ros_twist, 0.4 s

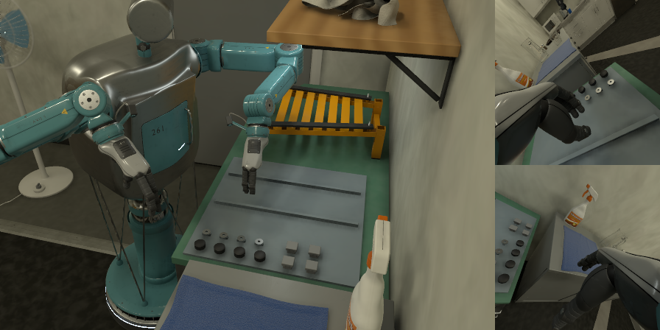R 401 -340 263, 0 0 -100, 98 -21 0, 96, tips 15 -12 123, 21 106 124, 4 106 125. L 467 -12 115, -1 0 -100, -50 87 1, 27, tips 15 -26 125, 24 -68 125, 6 -68 125. Base. Camera 1017 -815 852, -47 68 -57, 82 57 -1

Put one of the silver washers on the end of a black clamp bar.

right_twist: {linear: {x: 0.000, y: 0.000, z: 0.000}, angular: {x: 0.00, y: 0.00, z: 0.00}}
right_gripper: {position: 0.096}
right_thumb: {thumb_x: 0.000, thumb_y: 0.000, thumb_z: 0.000}
right_index: {index_x: 0.000, index_y: 0.000, index_z: 0.000}
right_middle: {middle_x: 0.000, middle_y: 0.000, middle_z: 0.000}
left_twist: {linear: {x: -0.006, y: -0.217, z: -0.049}, angular: {x: 0.00, y: 0.00, z: 0.00}}
left_gripper: {position: 0.027}
left_thumb: {thumb_x: 0.000, thumb_y: 0.000, thumb_z: 0.000}
left_index: {index_x: 0.000, index_y: 0.000, index_z: 0.000}
left_middle: {middle_x: 0.000, middle_y: 0.000, middle_z: 0.000}
cmd_vel: {linear: {x: 0.000, y: 0.000}, angular: {z: 0.000}}
